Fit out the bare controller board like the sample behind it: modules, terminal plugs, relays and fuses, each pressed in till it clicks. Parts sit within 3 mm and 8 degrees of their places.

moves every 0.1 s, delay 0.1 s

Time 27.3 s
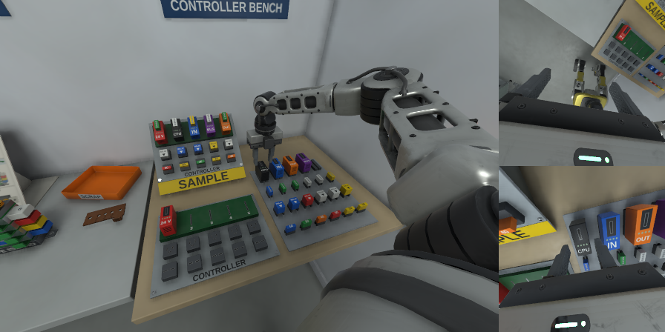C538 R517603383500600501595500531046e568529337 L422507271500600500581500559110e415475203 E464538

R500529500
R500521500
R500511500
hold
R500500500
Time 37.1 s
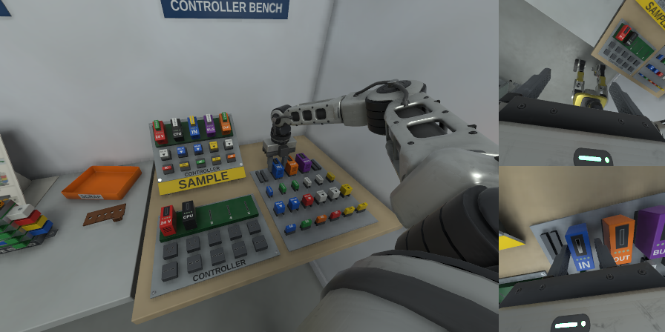C538 R531614388500600500595500531046e573533335 L422507271500600500581500559110e415475203 E464538

R500500500500500499460
R500500500500500499460
R500500500500500500463
hold
hold
hold
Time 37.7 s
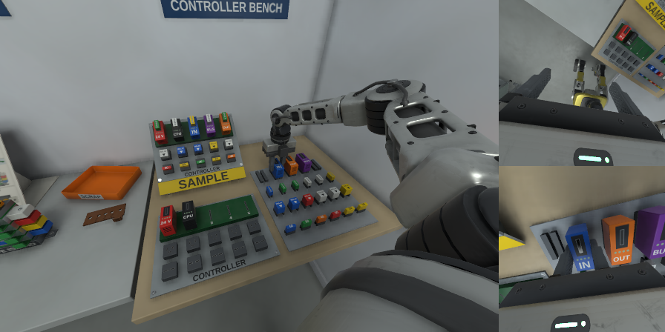C538 R531614388500600500595500531031e573533335 L422507270500600500581500559110e415475203 E464538

R500494500
R499487499
R493481494
R486480488
R476483479
R468488471
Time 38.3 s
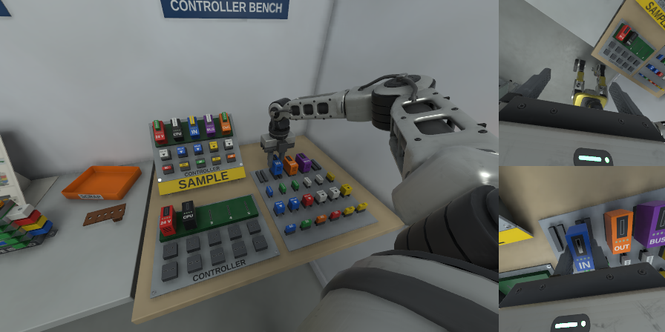C538 R527606384500600500595500531031e575530334 L422507271500600500581500559110e415475203 E464538

R464494466e492491502
R462498466e488491503
R462500465
R463500465
R463500466
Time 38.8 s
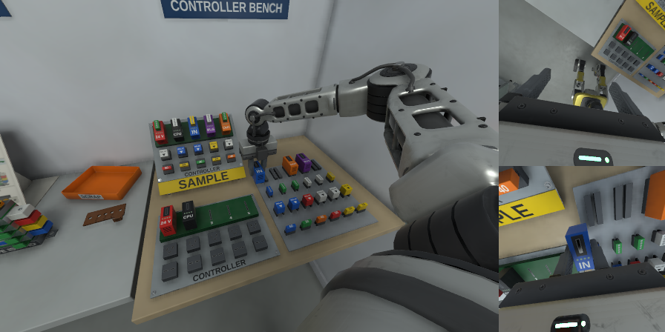C538 R507604366500600500595499531031e568526336 L422507271500600500581500559110e415475202 E464538

R462500466
R462500466
R462500466e469495504
R463502466e467494502
R466504468
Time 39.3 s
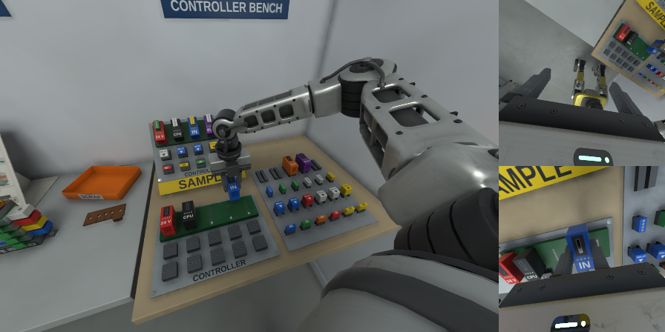C538 R487605347500600500595500531031e552525338 L422507270500600500581500559110e415475202 E464538

R472506473
R477508480
R486510488
R493508494
R498505497
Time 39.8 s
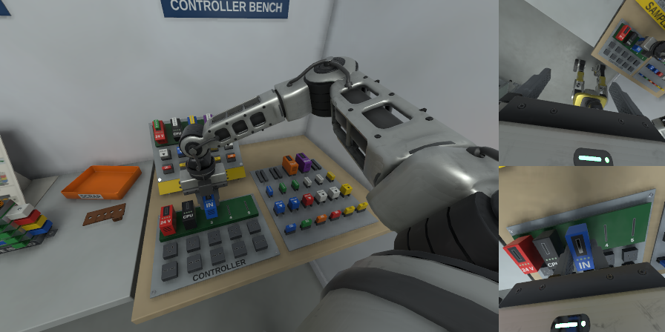C538 R475608336501600500595499531031e541526338 L422506271500600500581500559110e415475203 E464538

R499503499
R500501500
hold
hold
R500502500
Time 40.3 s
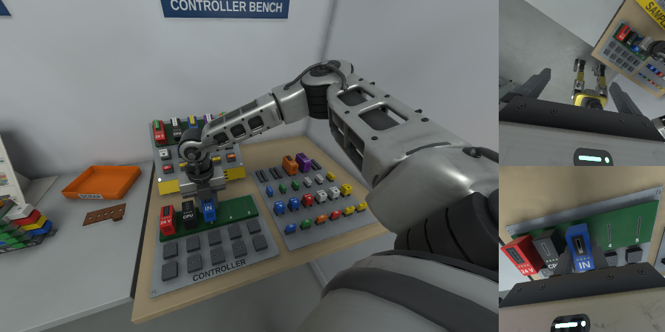C538 R474609335500600500595500531031e541526338 L422506271500600500581500559110e415475203 E464538

R500504500
R501507500
R501509500
R500511500
R500514500
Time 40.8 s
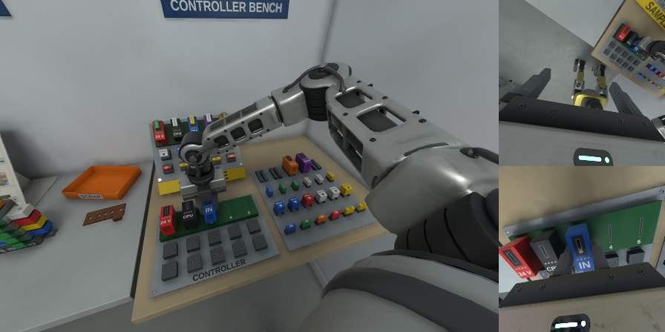C538 R474612336500600500595500531031e540528339 L422506271500600500581500559110e415475203 E464538

R500513500
hold
R500506500
R500503500
R500502500
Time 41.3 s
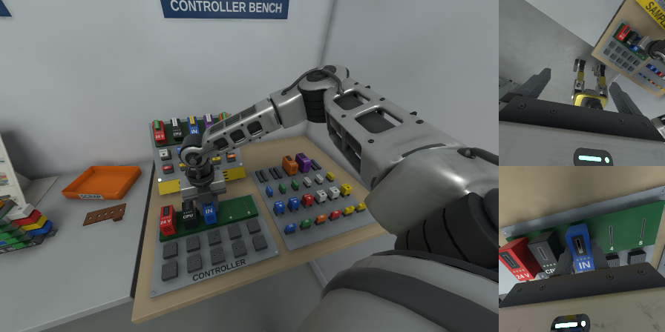C538 R474613335500600500595500531031e540528339 L422506270500600500581500559110e415475203 E464538

hold
hold
R500500500
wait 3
R500500500500500500515
hold
hold
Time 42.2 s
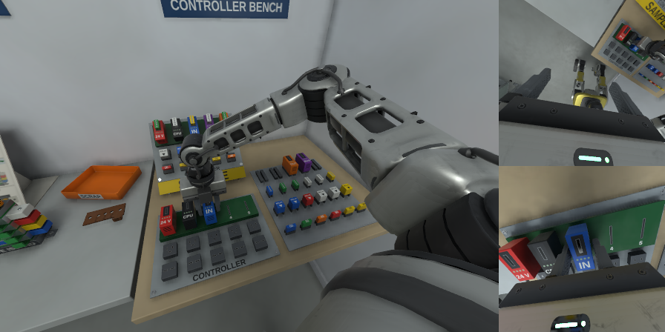C538 R474613335500600500595500531046e540528339 L422506271500600500581500559110e415475203 E464538

hold
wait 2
R500494500
R501486500
R503476502
R508470506
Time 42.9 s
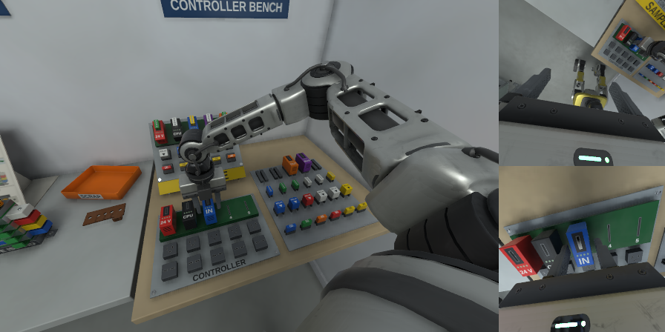C538 R475607336500600500595500531046e542525338 L422506271500600500581500559110e415475203 E464538

R521473516
R535481525
R543491530
R545498532
R545500532e539502493
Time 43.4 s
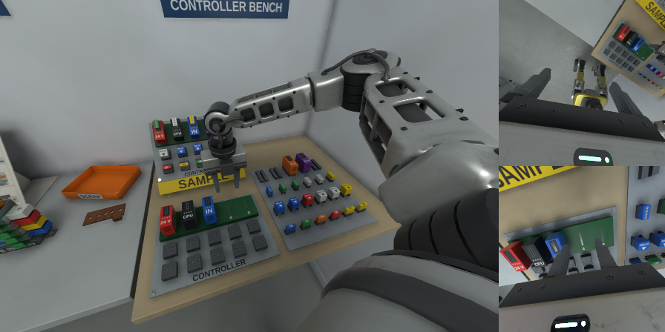C538 R493598349500600500595500531046e561523337 L422506270500600500581500559110e415475203 E464538

R545500532
R544500532
R545500533
R545500533
R545500532
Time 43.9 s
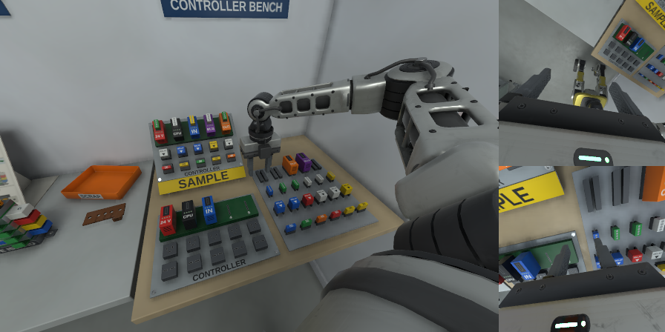C538 R517598366500600500595500531046e579526332 L422506271500600500581500559110e415475203 E464538

R545500532
R545500532e514502493
R544500532
R544500532
R544502531
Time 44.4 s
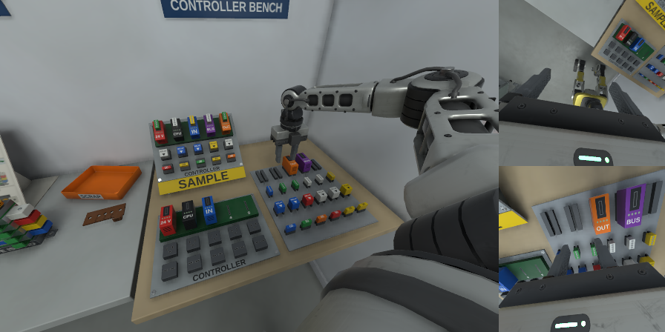C538 R541598384500600500595500531046e586529329 L422506270500600500581500559110e415475203 E464538

R541503530
R535504525
R527506520
R518508513
R509508508
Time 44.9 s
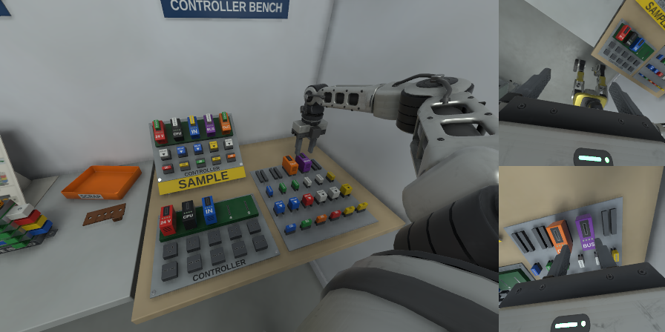C538 R558601396500600500595500531046e584531330 L422506270500600500581500559110e415475203 E464538

R504505503
R501502501
hold
hold
R500514500
R500527500
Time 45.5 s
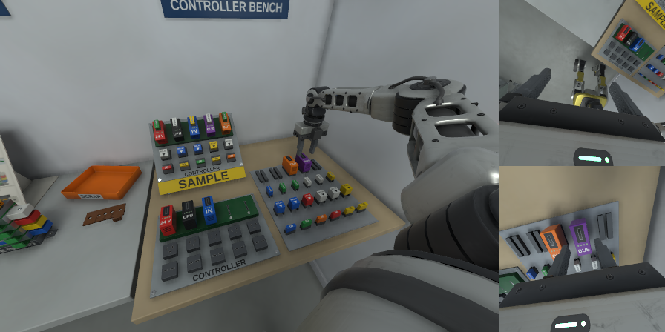C538 R559603397500600500595500531046e583533331 L422506271500600500581500559110e415475203 E464538

R500529500
R499522500
R500511500
R500503500
R500500500
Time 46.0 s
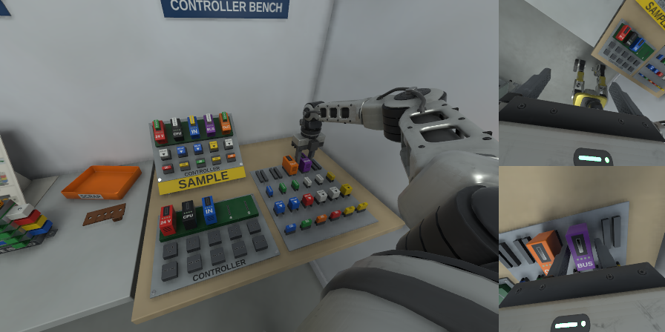C538 R559614397500600500595500531046e581536332 L422506271500600500581500559110e415475203 E464538

R500500500500500500460
R500500500500500500460
R500500500500500500460
hold
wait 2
R500493500
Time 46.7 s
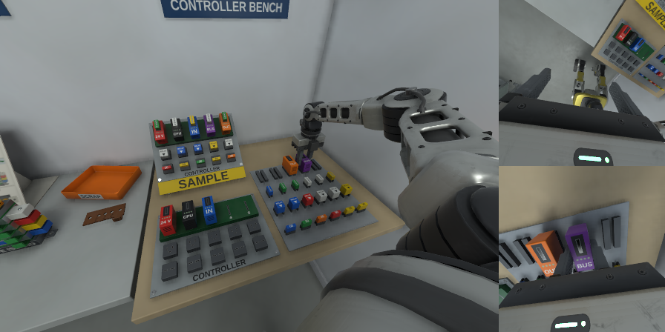C538 R559614397500600500595500531031e581536332 L422506271500600500581500559110e415475203 E464538

R500486500e502492498
R499476500e504488497
R497469498
R488466490
R476467481
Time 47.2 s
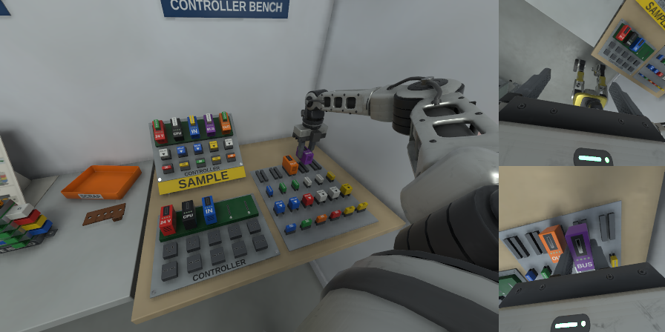C538 R557601395500600500595500531031e585530330 L422506271500600500581500559110e415475203 E464538

R467478473
R461491469
R458499467
R457500467
R457499466e492493504
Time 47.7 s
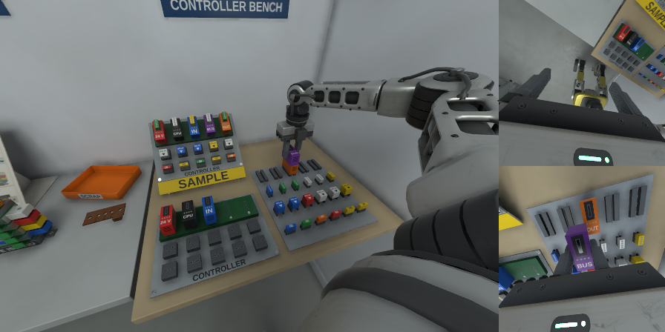C538 R537595379501600501595499531031e587528328 L422506271500600500581500559110e415475203 E464538

R457500466
R458500466
R458500466
R458500467
R458500467e474492510
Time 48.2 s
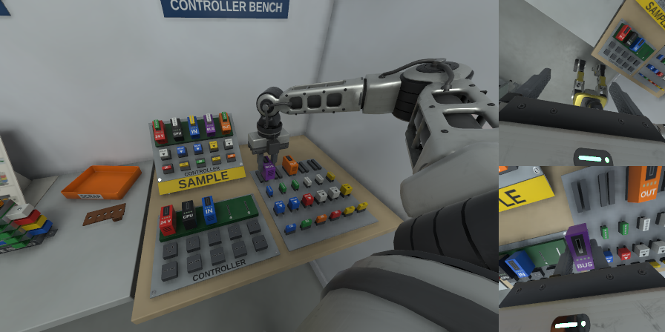C538 R514595360501600501595499531031e578525332 L422506271500600500581500559110e415475203 E464538

R458502467e470491510
R458504467e469492509
R461511468
R465518472
R475523480
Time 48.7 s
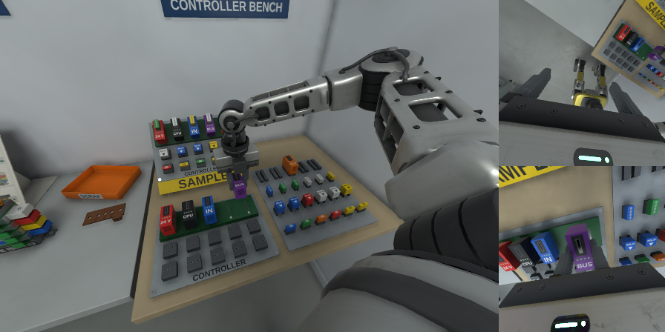C538 R492600343501600500595499531031e561522337 L422506271500600500581500559110e415475203 E464538

R485525488
R493520495
R498514498
R500507500
R500503500
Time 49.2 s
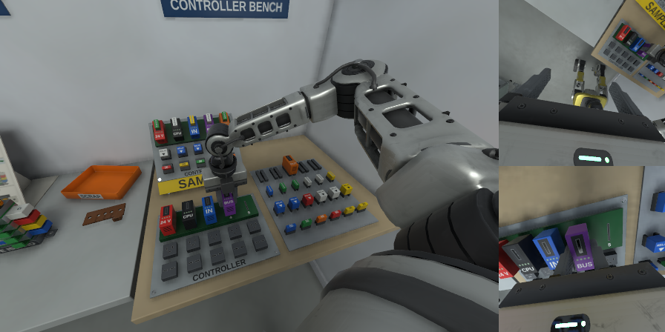C538 R488609340500600500595500531031e555526339 L422506271500600500581500559110e415475203 E464538

hold
hold
hold
R500502500
R500504500
R500507500
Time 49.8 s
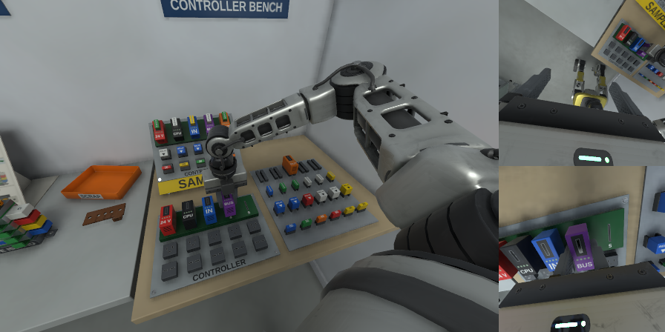C538 R488610340500600500595500531031e554527339 L422506271500600500581500559110e415475203 E464538

R500510500
R500511500
R500514500
hold
hold
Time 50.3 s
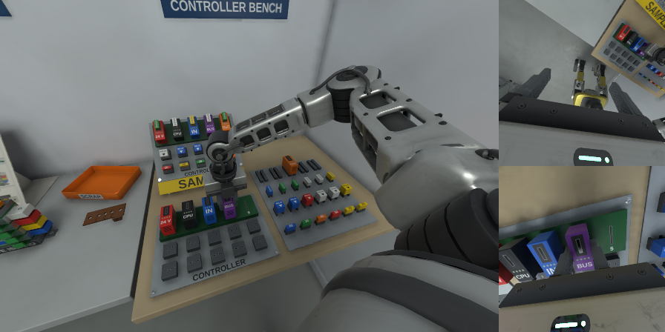C538 R488613340500600500595500531031e554528339 L422506271500600500581500559110e415475203 E464538

R500506500
R500503500
R500502500
hold
hold
R500500500
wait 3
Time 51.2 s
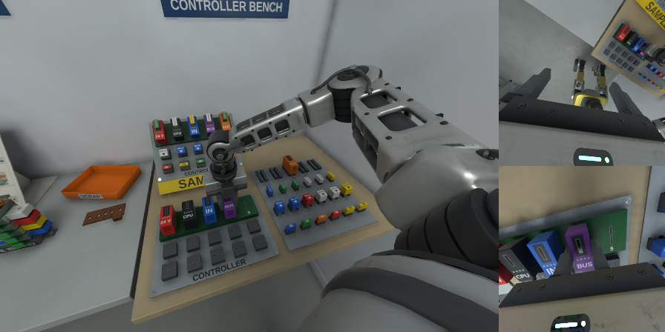C538 R488613340500600500595500531031e554528339 L422506271500600500581500559110e415475203 E464538

R500500500500500500515
hold
hold
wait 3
R500494500
R500486501
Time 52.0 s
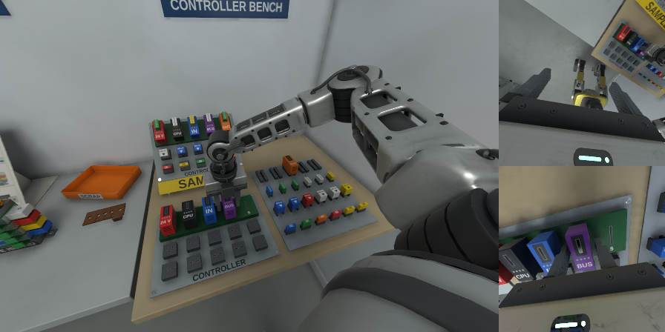C538 R488612340500600500595500531046e554528339 L422506271500600500581500559110e415475203 E464538

R502476502
R506471505
R518473516
R530481528499500500500
R538490534
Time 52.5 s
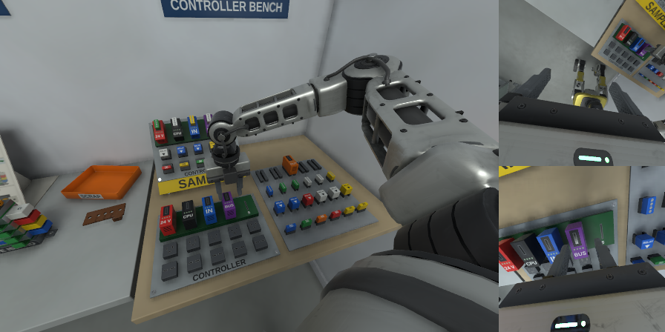C538 R494600345500600500595500531046e564524337 L422506271500600500581500559110e416475203 E464538

R539497535
R539500536e526503492
R539501536e522502492
R539500536
R540500536
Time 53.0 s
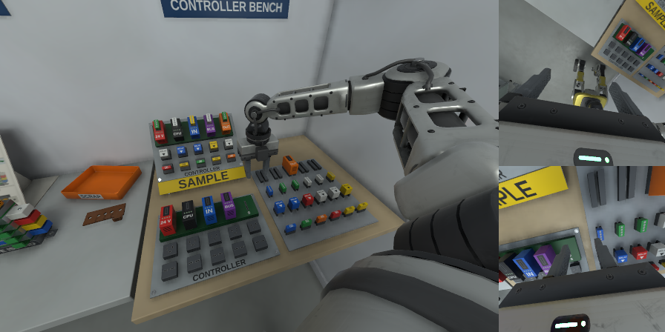C538 R514598364500600499595500531046e578526332 L422506271500600500581500559110e415475203 E464538

R539500536
R539501536
R538502535
R536503533
R530504528
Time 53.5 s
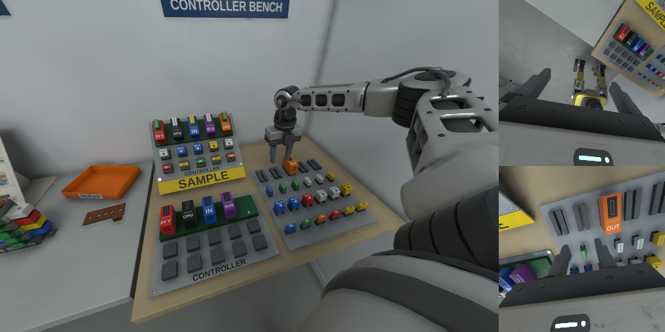C538 R536598383500600499595500531046e582529331 L422506271500600500581500559110e415475203 E464538

R524506522
R516508515e496499501
R509509508e497500501
hold
R500502501
